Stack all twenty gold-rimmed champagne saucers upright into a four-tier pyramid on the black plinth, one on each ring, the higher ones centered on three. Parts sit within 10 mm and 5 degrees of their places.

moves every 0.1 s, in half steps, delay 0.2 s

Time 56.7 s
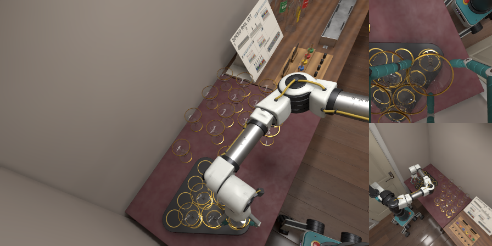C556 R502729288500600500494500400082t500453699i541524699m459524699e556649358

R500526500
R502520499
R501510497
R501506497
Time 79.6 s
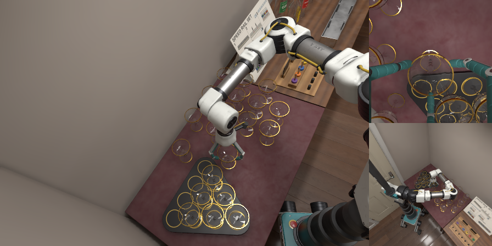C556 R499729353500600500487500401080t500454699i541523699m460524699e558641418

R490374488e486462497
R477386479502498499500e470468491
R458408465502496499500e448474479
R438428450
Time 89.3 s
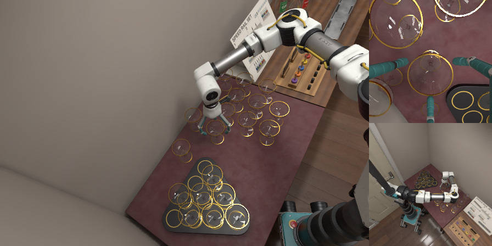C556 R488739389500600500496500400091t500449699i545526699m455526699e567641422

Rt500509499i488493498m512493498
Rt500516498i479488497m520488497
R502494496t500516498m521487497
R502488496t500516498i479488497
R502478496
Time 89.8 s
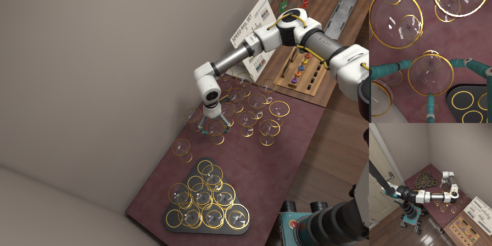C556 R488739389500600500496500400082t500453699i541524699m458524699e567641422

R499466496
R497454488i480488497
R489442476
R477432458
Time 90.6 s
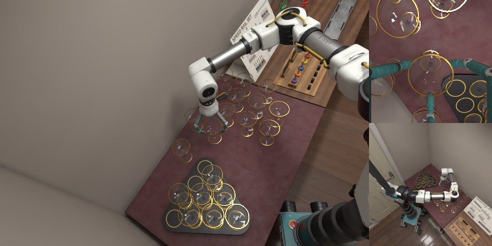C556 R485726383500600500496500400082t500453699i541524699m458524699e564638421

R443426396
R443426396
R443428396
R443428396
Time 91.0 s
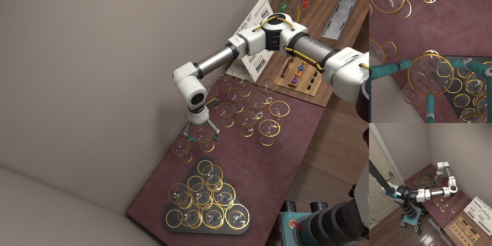C556 R474712365500600500496500400082t500453699i541524699m458524699e546637413

R443428396498500501500
R443426396
R443428396
R442428397
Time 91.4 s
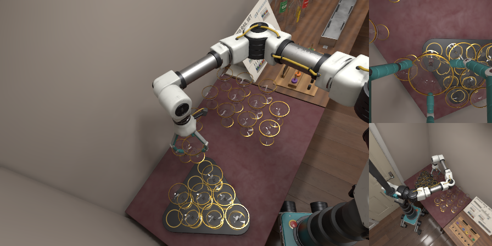C556 R464700347500600500496500400080t500454699i541524699m459523699e530634402

R443430396i480488496m521489496
R443434396
R442446394
R441462393
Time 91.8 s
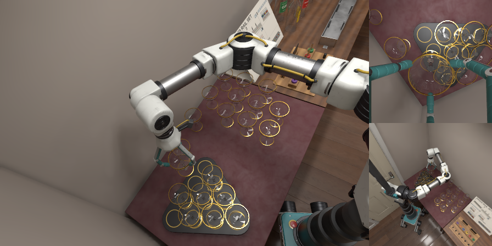C556 R454690331500600500496500400080t500454699i541524699m459523699e519630390

R440480391
R440502391
R443524396
R451546408
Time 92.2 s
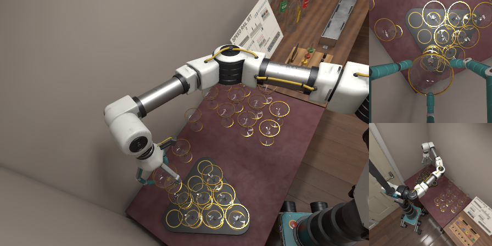C556 R444683313500600500496500400080t500454699i541523699m459524699e508626372

R460566425
R472586447
R484604468
R493616483
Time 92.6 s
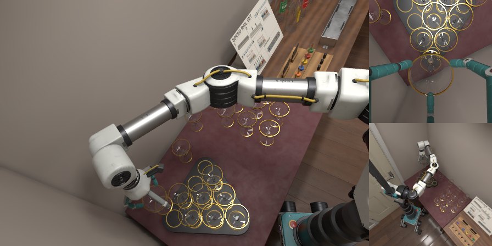C556 R433692295501600500496500400080t500454699i541523699m459524699e501629352

R500622493
R503616498
R503598498
R503574498
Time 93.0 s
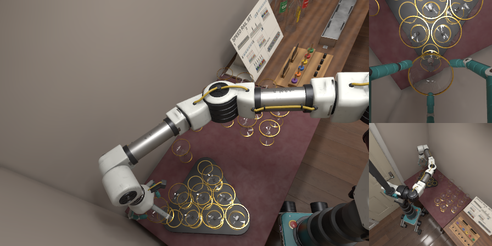C556 R432712292500600500496500400080t500454699i541523699m459524699e501640349

R503550498
R503530498
hold
hold
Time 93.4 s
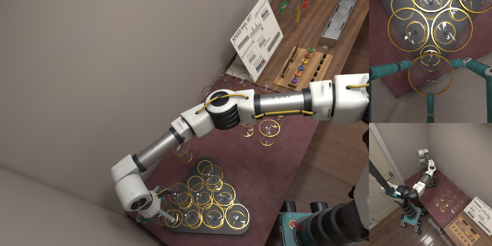C556 R432726292500600500496500400080t500454699i541523699m459524699e501645348

hold
hold
R504508499
R506518501
R507528503
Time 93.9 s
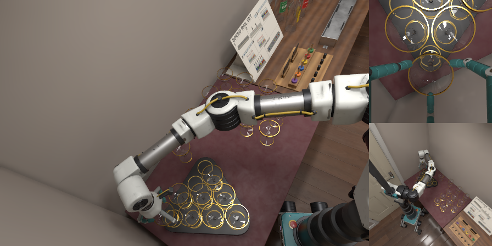C556 R432727292500600500496500400080t500454699i541523699m459524699e502646348

R506528501
R506524501
R504518499
R503510498
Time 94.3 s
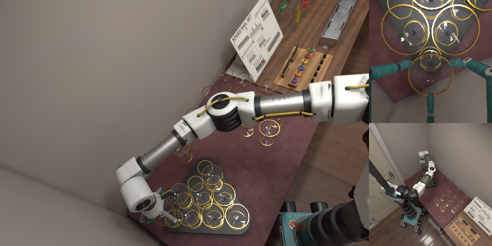C556 R432732293500600500496500400080t500454699i541523699m459524699e502648348

R502504496
R502500496
hold
hold
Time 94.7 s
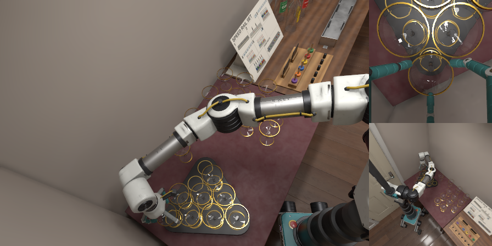C556 R432734293500600500496500400080t500454699i541523699m459524699e502649348

R502498499t500511499i484492498m515492498
Rt500504500i495497500m505497500
Rt500499500i501500500m499500500
Rt500499500i501500500m499501500
Rt500498500i502501500m499501500
Rt500498500i502501500m499501500
Rt500495500i504502500m496502500
Rm497502500
Ri502501500m498501500
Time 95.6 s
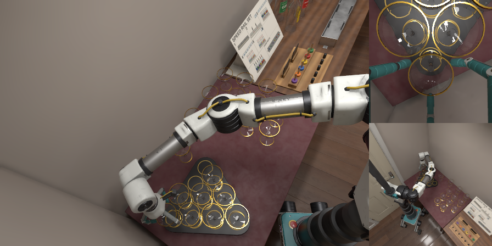C556 R432735293500600500496500400089t500450699i544526700m456526700e502649348

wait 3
R503492498t500499501
R503484498
R503472501
R503464508
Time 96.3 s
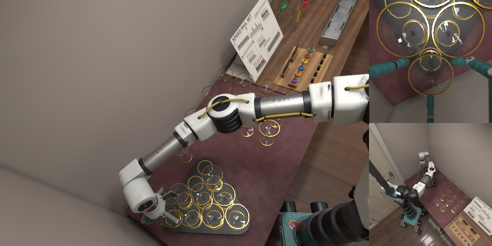C556 R433734293500600500496500400094t500446700i546526700m454527700e502649348

R507460524
R510458544
R515464569
R520474592
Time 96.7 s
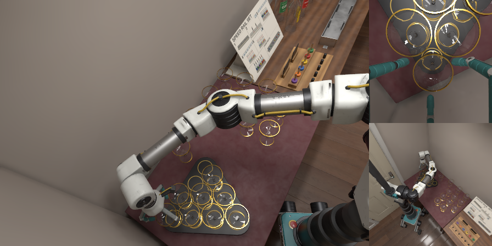C556 R433728296500600500496500400094t500446700i546526700m454527700e503646353

R524486613
R527494628
R529500634
R529506634
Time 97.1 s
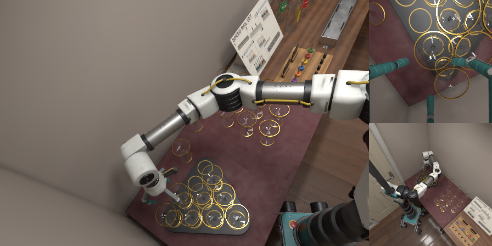C556 R436725315499600500496500400094t500446700i546526700m454527700e508645369

R529510634
R526514634502500499500
R526516634
R527518628
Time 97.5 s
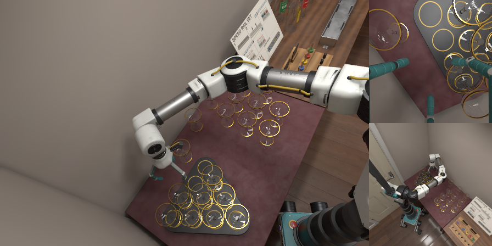C556 R441726336499600499496499400094t500446700i546526700m454527700e515645382

R524518616
R522514598
R515510574
R511506550
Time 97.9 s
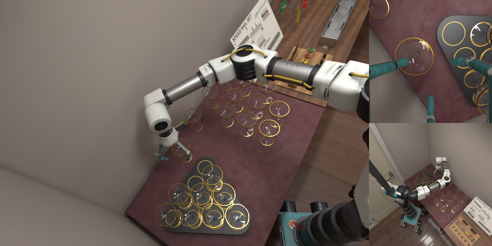C556 R445730361500600500496500400094t500446700i546526700m454527700e527646396

R508502526
R504500509
hold
hold
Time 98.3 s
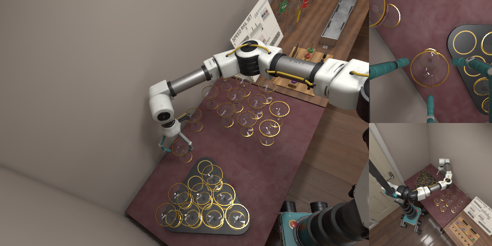C556 R446731367500600500496500400094t500446700i546526700m454527700e529646399

hold
R503510498t500498500i502502500m498501500
R503524498e497506495
R503534498i502501500m498501500
R501534497
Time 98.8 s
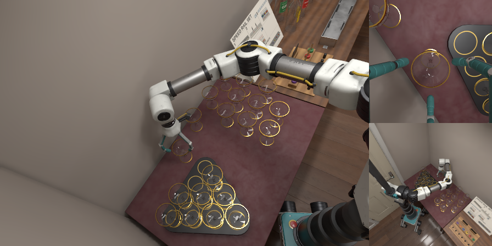C556 R446733368500600500496500400097t500445700i547528700m453527700e529646399

R501528497
R501518497
hold
R503500498
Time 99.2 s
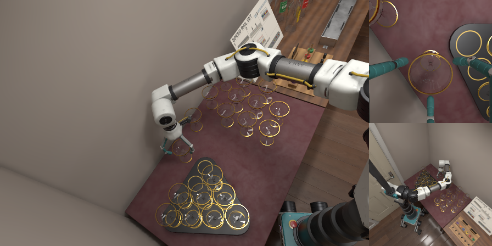C556 R446739368500600500496500400098t500444700i548528700m452528700e529648398

R503498498
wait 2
Rt500502500i498499500m502499500
Rt500508500i493496500m507496500
Rt500511500i490494500m510494500
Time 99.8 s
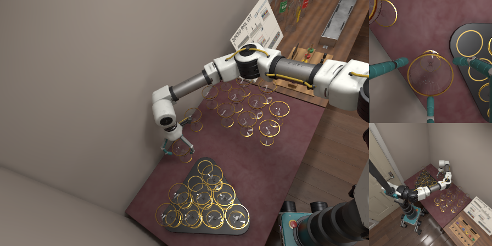C556 R446739368500600500496500400097t500445700i548528700m452528700e529648398

Rt500501500i498499500m502499500
Rt500505499i493496499m508496499
Rt500512498i485491498m516491498
Rt500517497i478487496m523487496
R502490499
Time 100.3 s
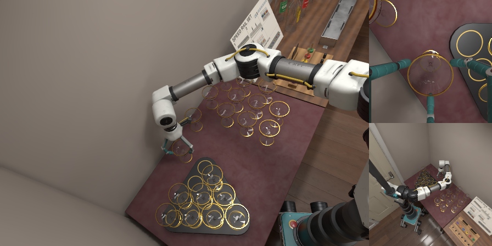C556 R446739368500600500496500400084t500452699i542524699m458525699e529648398

R503484498t500515498
R502472496
R503462493500498500500
R506454487500492500500
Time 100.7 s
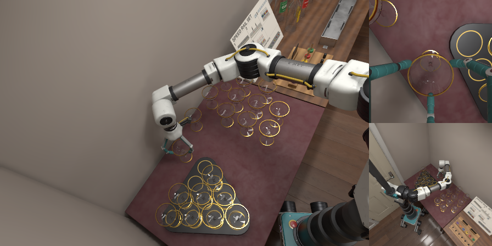C556 R446738368500600500496500400082t500453699i541524699m459524699e529647398

R508454480500484500500
R511462469500476500500
R514470460500468500500
R517482450502460499500
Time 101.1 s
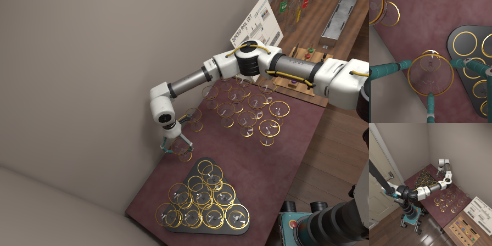C556 R447731365500600500502500400082t500453699i541524699m459524699e529645399

R520488444502456499500
R521492441500452500500
R520492439500452500500
R520492439500452500500
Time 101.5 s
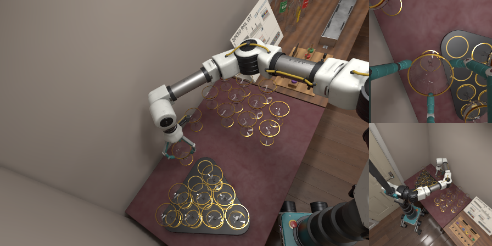C556 R450729357500600501525500403082t500453699i541524699m459524699e528644398

R520492439500452500500
R521492441499452498500
R521492441499454498500
R521492441500454500500
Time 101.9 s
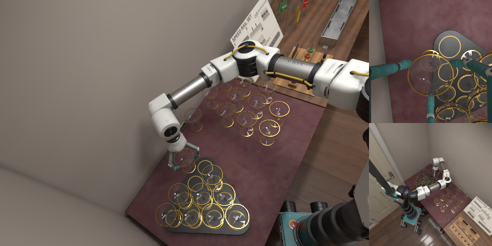C556 R453728347500600500552500415082t500453699i541524699m459524699e526644396

R520494444500456500500
R517494450500460500500
R514494460500466500500i478488496
R511494469500476500500
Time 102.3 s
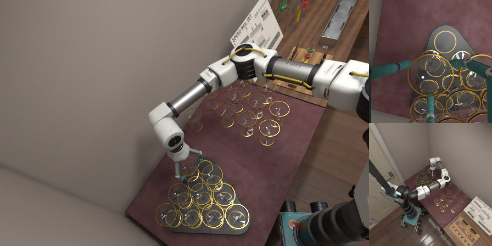C556 R456727337500600500574500432082t500453699i541524699m459524699e524644393

R508496480500484500500
R507496488
hold
hold
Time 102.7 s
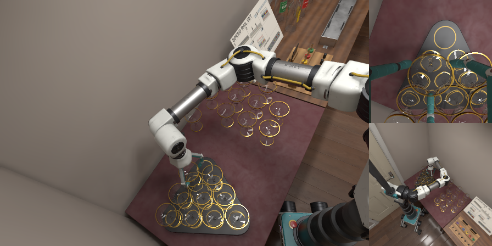C556 R457727332500600500582500443082t500453699i541524699m459524699e523644392

hold
R502508496
R502518496
R504528495
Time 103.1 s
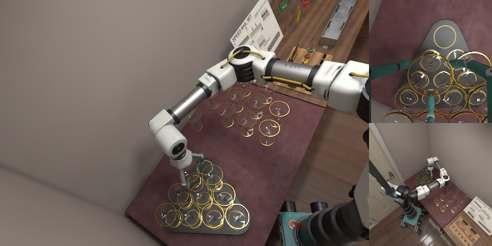C556 R458727332500600500583500444082t500453699i541524699m459524699e522644392

R502528496
R502524496
R502518496
R503512498
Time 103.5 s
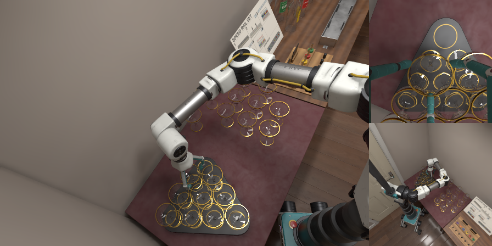C556 R458732332500600500583500444082t500453699i541524699m459524699e522646391

R503506498
hold
hold
hold
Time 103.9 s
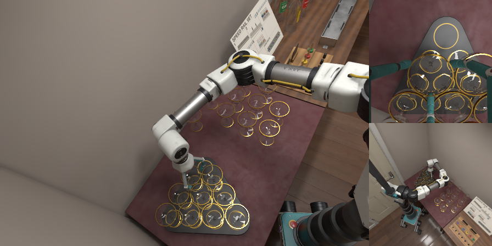C556 R458735331500600500583500444082t500453699i541524699m459524699e523648391

R501498497500498500500t500511499i484491498m517491498
Rt500504500i495497500m506497500
Rt500499500i501500500m499500500
Rt500499500i501501500m499500500
Rt500498500i501501500m499501500
Rt500498500i501501500m498501500
